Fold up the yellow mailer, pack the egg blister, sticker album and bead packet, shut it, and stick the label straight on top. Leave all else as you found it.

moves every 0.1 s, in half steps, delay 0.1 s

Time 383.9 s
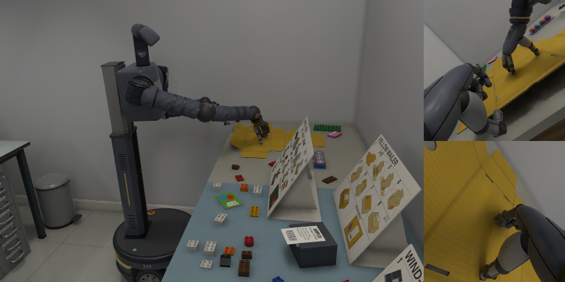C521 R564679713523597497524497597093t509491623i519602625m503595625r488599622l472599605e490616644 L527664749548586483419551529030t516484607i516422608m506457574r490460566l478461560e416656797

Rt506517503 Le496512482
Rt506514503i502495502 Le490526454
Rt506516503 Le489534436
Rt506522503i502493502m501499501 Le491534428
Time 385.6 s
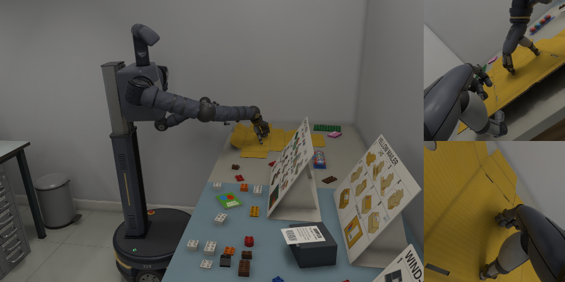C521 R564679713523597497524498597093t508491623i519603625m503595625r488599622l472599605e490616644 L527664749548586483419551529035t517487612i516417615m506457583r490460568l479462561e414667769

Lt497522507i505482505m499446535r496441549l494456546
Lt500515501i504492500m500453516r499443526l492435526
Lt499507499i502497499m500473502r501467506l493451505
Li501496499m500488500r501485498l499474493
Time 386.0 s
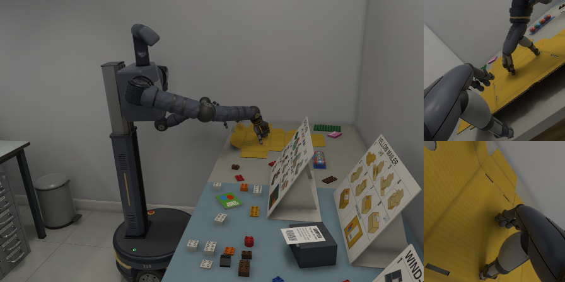C521 R564679713523597497524498597093t508491623i519602625m503595625r488599622l472599605e490616644 L527664749548586483419551529096t516511623i521398625m504402625r487405623l472412609e414667769

Lr500491499l500491495
Rt506523503i502491502 Lt500497501i500501500m500501500r500496499l501497498
Rt506521503i502492502m501498500 L511510503500502500500t500497501i500502501
Rt506519503 L511512503499502498500t500495501i500504501m500503500r500502500l499500500e494496518
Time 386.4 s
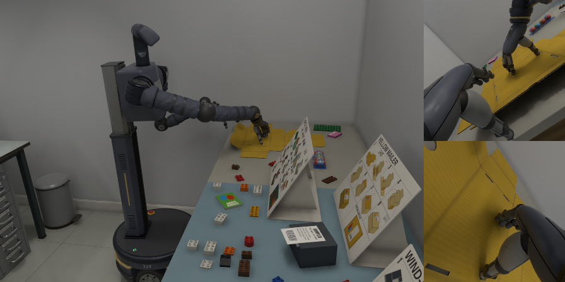C521 R564679713523597497524498597093t508491623i519602625m503595625r488599622l472599605e490616644 L527664749548586483419551529096t515511623i521396625m504395625r488395622l473400604e414667769

Rt506517503i502494502m501500501 L511514503496502498500t500494502i500503501m500501500r500504500l499499500
Rt506515503i502495502 L511514503496504498500t500487503i500507502m500502501r500506500l500501501
Rt506513503 L514514503498504497500t500497500i500504500m500505500r500504500
Rt506514503 L514514503t500498499r500504500l500504502
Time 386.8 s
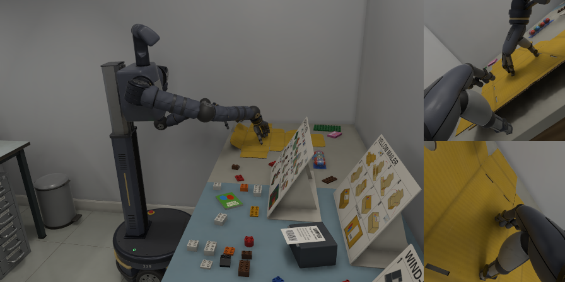C521 R564679713523597497524498597093t509491623i519602625m504595625r488599622l472599605e490616644 L527665749550585481421553530087t515502626i521402626m504398626r488400622l472401605e413666773

Rt506517504i502495502 L511514503499502498500i500501499r500504500l500502501
L511514503498502497500t500499499i500502499m500505500l500503501
L511514503498502497500t500496500i500504500m500505500r500504500
Rt507522503i502492502m500499501 L514514503498502497500t500495500i500504500m500505500r500504500l500503501
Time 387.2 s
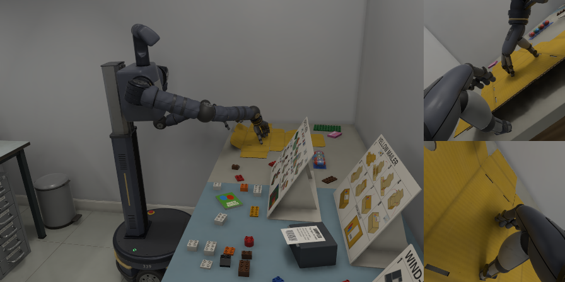C521 R564679713523597497524497597092t508491623i519602625m504595625r488599622l472599605e490616644 L528666749552583479423556531082t515501624i521405625m504404625r488404622l473405607e411666774

Rt507526503i502490503m500498501 L515516502498504497500t500495500i500505500m500505500r500504500l500503501
L517516501t500496500i500502500m500501500r500505500l500503502
Rt507524503 L528520499499502498500t500481500i500509501m500505500
Ri502491502 L542524495499502498500t500497500i500504500m500505500r500504500l500503501
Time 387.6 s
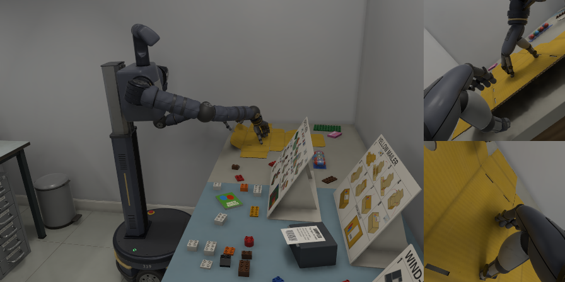C521 R564679713523597497524498597092t508491623i519602625m503595625r488599622l472599605e490616644 L529668749554581477426559532071t515495624i521410625m504408625r488410622l472408608e411665777

L554514492t500489500i500506500
L557500493499502503500t500504500i500499499
Rt506520503i502492502m501499500 L551486494500504504500t500497500i500501500r500504500l499501499
Rt506517503i502493502 L540480496501504506500t500487498i500506499m500504499r500507500l499503499
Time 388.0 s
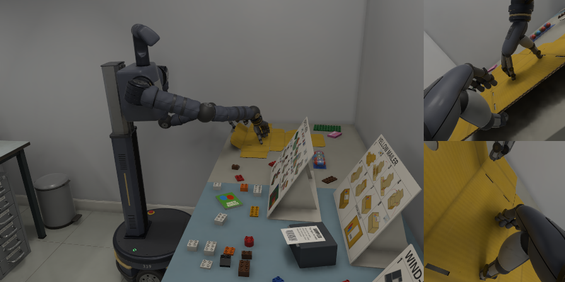C521 R564679713523597497524498597093t508491623i519603625m503595625r488599622l472599605e490616644 L538668747554581476426559533059t516488625i521415625m504413625r488413622l473414610e419666777

Rt506515503i502494502m501500501 L536478497503504508500t501471494i500514499m500508499
Rt506513503i502495502m501501501 L539480495503506508500t502465491i500517498m500510499
Rt506512503i502496502 L545482493504506510500e559492501
Rt506513503 L552488493506506513500t499511502i500497501m500501501r500503500l500502500e566490497
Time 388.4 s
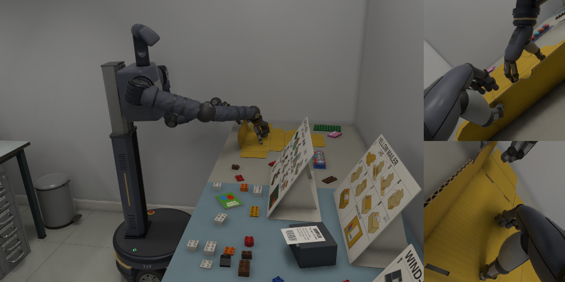C521 R564679713523597497524498597093t508491623i519602625m503595625r488599622l472599605e490616644 L544663746549584476425555537025t517466621i521430624m504422624r488419622l472417609e429665778

Rt506518504i502494502m501500501 L564498489508504516500t498521505m500502501r500505500l500505500
L574510487509502518500t497525505
Rt507516503i502495502 L580526488508502516500t498515501
Rt507519503i502493502 L577540488506500513500t498508500
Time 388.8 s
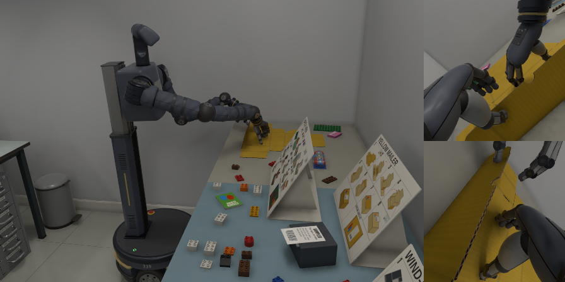C521 R564679713523597497524498597092t508491623i519602625m503595625r488599622l472599605e490616644 L555661743539590480421544542046t516485625i521425625m504425625r488424622l472422609e446662777

Rt507527503i502490503m501497501 L568552488t497502500
Rt507527503 L557560493500500500500t497499500
Rt507525503i502491502m501498501 L537552498t497494500
Rt507523503 L526552500t495486500
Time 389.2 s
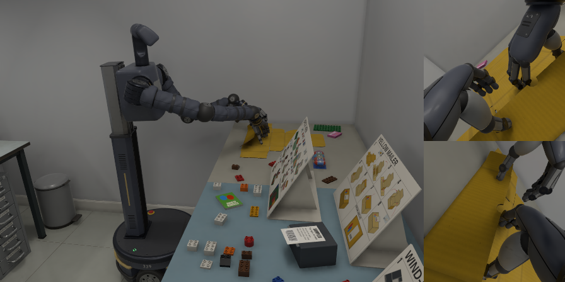C521 R564679713524597496524498597092t507493623i518602625m503597625r488599622l472599605e490616645 L565666741536592482419540542057t518497624i521425625m504425625r488424622l472422609e457658774

Rt508523503 Lt495484500
Rt508521503i502490503 Lt494480500
Rt508519503i502491502m501497500 Lt494477500
Rt508517503i502492502 Lt493475499
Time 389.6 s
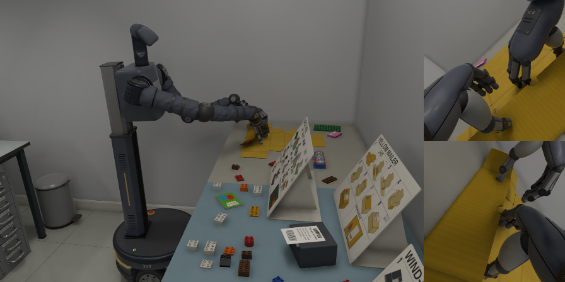C521 R563679713524597496524498597092t507493623i518603625m503597625r488599622l472599605e490616645 L565666741534592483418538542057t518496624i521425625m504425625r488424622l472422609e458657773

Rt508520503i503492502 Lt493472498
Rt508521503i503492502m502497501 Lt493471497
Rt508521503 Lt493469497
Rt508520503i503493502 Lt493468496
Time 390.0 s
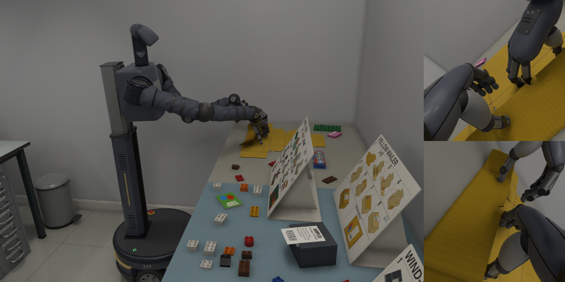C521 R564679713524597496525498597091t507493623i517601625m502596625r488599622l472599605e490616645 L565667741534593483418538542052t516492625i521425625m504425625r488424622l472422609e458657773

Rt508519503m502498501 L522542498t494468495
Ri504495502 Lt498474495
Rt508517503
Rt508516503i505496501m502499501 Lt502481496
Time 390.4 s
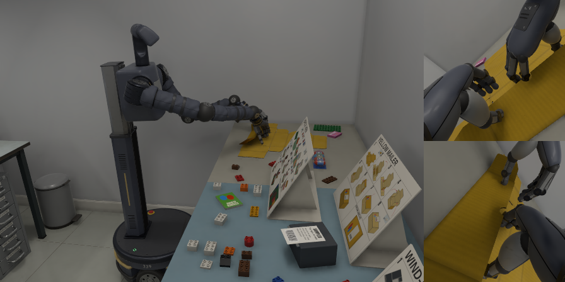C521 R564679713524597496525498597089t507494623i516600626m502596625r488599622l472599605e490616645 L565668742535592483418539543038t510477624i521425625m504425625r488424622l472422609e457658773

Rt508515503 Lt503482496
Lt504483497
Rt508512503i505496502 Lt504484497
Rt508510502i505497501m502500500 Lt505485497
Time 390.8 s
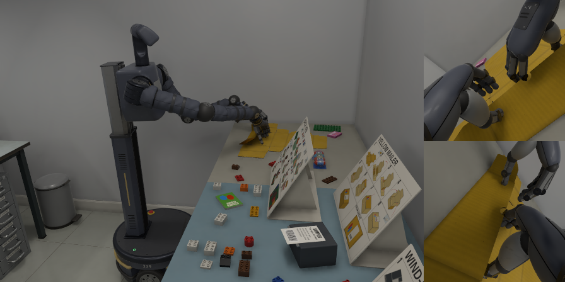C521 R564679713524597496525498597089t507494623i515601625m502596625r488599622l472599605e490616645 L565668742535592483419539543037t510477624i521425625m504425625r488424622l472422609e457658773

Rt508508502i505498501 Lt506486497
Rt508509502 L517528494t506487498
Rt508508502 L500508496497502499500t507488498
Rt508506502i506499501m502501501 L478486499t507489498m500499500r500499500
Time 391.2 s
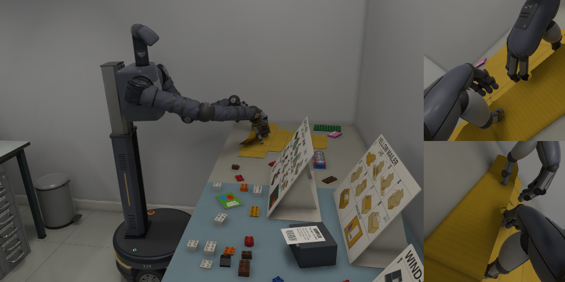C521 R564679713524597496525498597090t507494623i515601625m503596625r488599622l472599605e490616645 L565668742535592483419539543036t511476624i521425625m504425625r488424622l472422609e457658773

Rt508506502i506500500 L455474507494500494500t506495499
Rt508505502i505501500 L436472518491500489500t503502501l500499500e428524516
R495558491 L431482526493500488500t501508502i500497500m500497500r500498500l500497500
R495556491t507507502m501501500r500499500l500499501 L437488527t499509502i500499500m499500500r500500499l500499500
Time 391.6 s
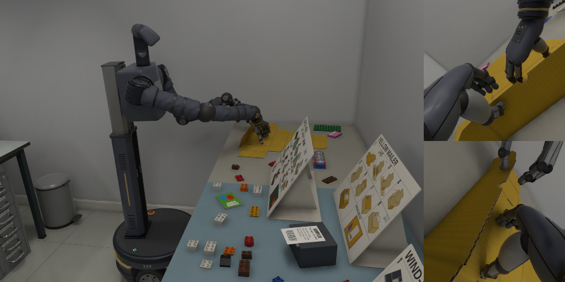C521 R565679713523597496525498597090t508493623i516600625m503596625r488599622l472599605e490616644 L553661744540589479421545542030t519469623i521425625m504424625r488423622l472422609e448661776

R495536491t507512502i505498501m501500500 L449482536504502510500t497512501i500498500m500499500r500499500l500499500
R493514493t507519502i505495502m501497500r500497500l500498501 L460472546510506524500t497510501r500499500
R489496497500496507500t508530501i504487503m501492500 L468474555515502531500m500499500
R479482501501498509500t508543497i502478504m501488500r500496500l500498501e502486477 L469480559516498533500
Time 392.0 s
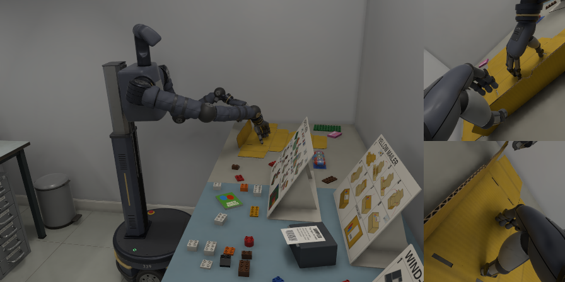C521 R564678712521598495524499597083t509500624i518601625m504595625r488597622l472597606e490615643 L542657752532593483418536545044t516482625i521422625m504423625r488422622l472420609e440661785

R472482503501500509500t507542492i501475501m500487499e503486479 L469488564516492533500
R470488505504500510500t503522494i500480497m500492499e503492482 L473496566516488533500
R468498506504500510500t500501500i501493497m500498500r500498500 L479502565513486529500
R471500506502500511500t499486504i501498498m500495501r500487501l500491503 L482504558511488526500
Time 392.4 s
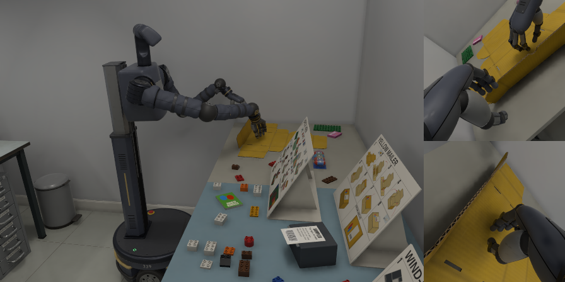C521 R558675713515599497524499597019t517543619i520572626m504582624r488594622l472595607e491613638 L535655767510599495410511541046t515484625i521422625m504422625r488422622l472420609e445653795

R469502507502500511500t498470505i501510500m500501501r500490500l499494502 L489502535508492516500
R466500507501500509500t499480503i500503500m500495501r500486500l500491502 L494502513
R464504506t499480501i500510500m500505500r500501499l500499500 L498502501501500502500
R463508509502500499500t500489500i500507500m500505500
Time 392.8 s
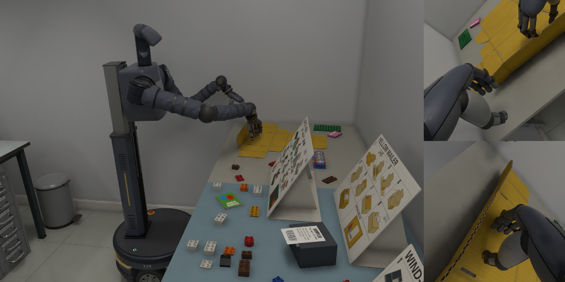C521 R551675715509600498524500597046t515518624i521578625m504580625r488581622l472586610e491614635 L533655774500600500407500537046t515484625i521422625m504422625r488422622l472420609e447650799

R468518508500500493500
R477526505498500489500i500503500r500502500
R486530504497500492500
R490538499498500497500
